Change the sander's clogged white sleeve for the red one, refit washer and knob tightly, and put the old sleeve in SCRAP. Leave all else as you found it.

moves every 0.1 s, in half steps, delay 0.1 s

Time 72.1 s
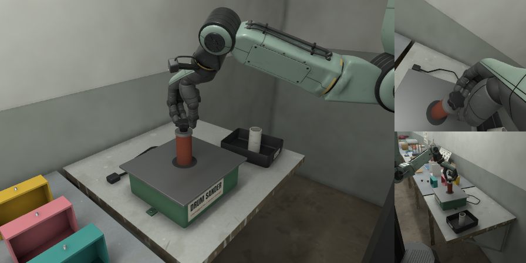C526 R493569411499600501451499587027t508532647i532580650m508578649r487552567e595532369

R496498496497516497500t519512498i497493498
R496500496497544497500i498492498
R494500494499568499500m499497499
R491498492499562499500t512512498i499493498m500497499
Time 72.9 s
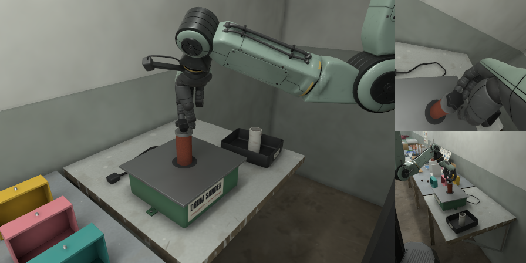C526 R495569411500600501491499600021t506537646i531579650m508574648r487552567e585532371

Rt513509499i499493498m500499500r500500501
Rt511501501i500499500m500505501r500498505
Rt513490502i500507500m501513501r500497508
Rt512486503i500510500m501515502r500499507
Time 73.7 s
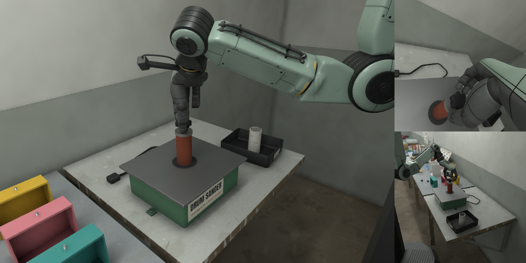C526 R492569410500600500491500600050t522521649i531590650m509589650r487548579e583532371

R504490501t498500500i500502500m500503500
R501472499t499497500i500504500m500505500
R504452496503500506500t500498500i500502500m500503500
R517436491509500517500t500495500i500504500m500504500
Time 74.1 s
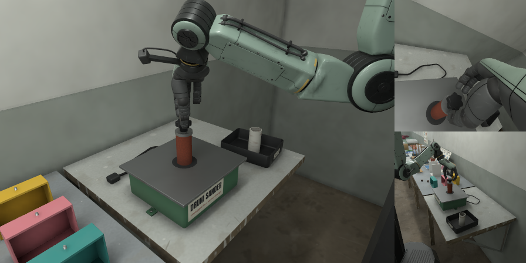C526 R493564410499600500491500600054t520520649i531593650m509593650r487548579e582532371

R536430485510500524500t500498500i500502500m500502500
R552430478510500530500t500495500i500505500m500505500
R558438475510500530500
R558450475510500527500
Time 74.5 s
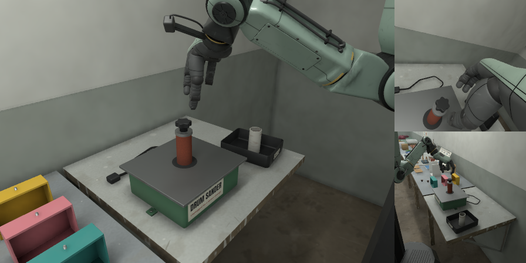C526 R501549407480598508492490599062t520516649i531597650m509597650r487548579e595532370

R548466479509500520500
R534486485506500514500
R520498491503500508500
R510502496
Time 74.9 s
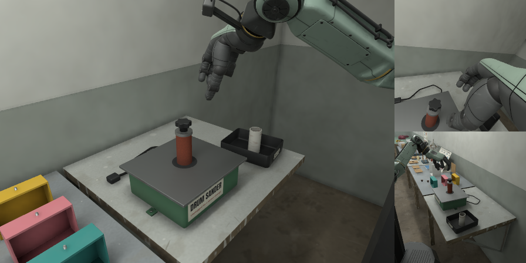C526 R509542403466593514494483598065t520514649i531598650m509598650r487548579e613529373

hold
R500500500500500500500
hold
R500500500
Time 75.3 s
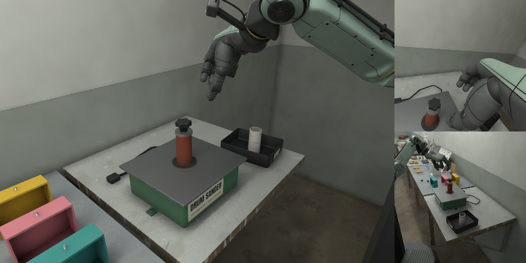C526 R510542403465593514495483598065t520514649i531598650m509598650r487548579e615528374

hold
hold
hold
hold
hold
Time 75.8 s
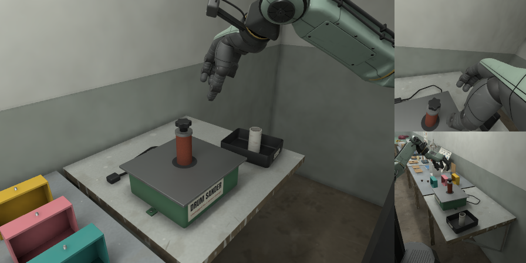C526 R510542403465593514495483598065t520514649i531598650m509598650r487548579e615528374

hold
hold
hold
hold
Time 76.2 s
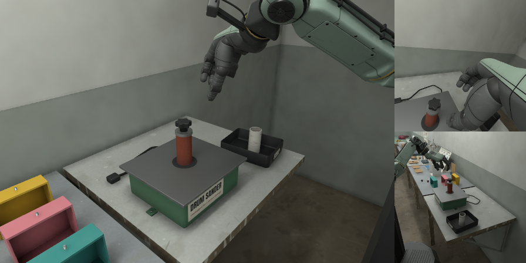C526 R510542403465593514495483598065t520514649i531598650m509598650r487548579e615528374

done
